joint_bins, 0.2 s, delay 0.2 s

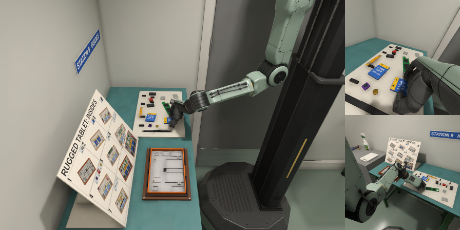R joints -17 -8 90 -44 -76 125, 492 -31 6, 42 0 -91, -1 -100 0, 29, tips 22 23 129, 22 89 130, 8 53 90, -13 48 80. Torso joints 792. Camera 526 906 761, -4 -79 -61, -100 3 3

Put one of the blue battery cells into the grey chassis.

128 128 128 128 128 128 64 128 128 128 128 128 128 128 128 128 128 128 128 128
